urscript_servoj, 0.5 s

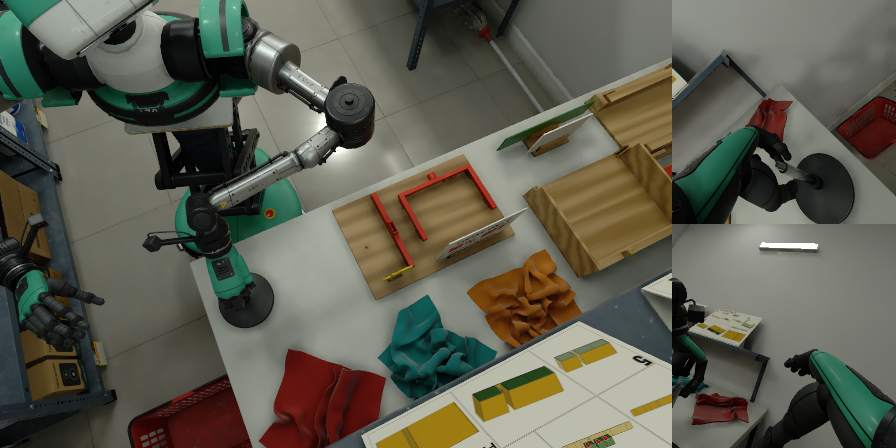R joints 70 67 -72 112 -135 -9 -131, 562 -95 1044, 42 74 -52, 54 26 80, 96, tips 15 -12 123, 21 106 124, 4 106 125, -13 107 122, -28 104 102. L joints 104 51 -96 117 56 -81 85, 523 153 953, 1 -2 -100, -97 -25 0, 28, tips 15 -26 124, 23 -69 125, 6 -69 126, -10 -40 66, -22 -39 60. Torso joints 230. Base. Camera 687 364 1791, -33 3 -94, 9 100 0
servoj([1.2172, 1.1731, -1.2635, 1.9543, -2.3538, -0.1590, -2.2912]) # right
rq_move(0) # right
set_thumb([0.015, -0.012, 0.123]) # right
set_index([0.021, 0.106, 0.124]) # right
set_middle([0.004, 0.106, 0.125]) # right
set_ring([-0.013, 0.107, 0.122]) # right
set_little([-0.028, 0.104, 0.102]) # right
servoj([1.8175, 0.8975, -1.6838, 2.0485, 0.9717, -1.4077, 1.4802]) # left
rq_move(181) # left
set_thumb([0.015, -0.026, 0.124]) # left
set_index([0.023, -0.069, 0.125]) # left
set_middle([0.006, -0.069, 0.126]) # left
set_ring([-0.010, -0.040, 0.066]) # left
set_little([-0.022, -0.039, 0.060]) # left
set_torso([0.230])
set_base([0.000, 0.000, 0.0000])

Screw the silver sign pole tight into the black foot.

servoj([1.2174, 1.1735, -1.2626, 1.9558, -2.3534, -0.1581, -2.2913]) # right
servoj([1.7970, 0.6607, -1.6607, 1.8696, 1.0490, -1.8283, 2.0514]) # left
set_index([0.023, -0.068, 0.125]) # left
set_little([-0.021, -0.039, 0.060]) # left
set_base([0.000, 0.000, 0.0001])
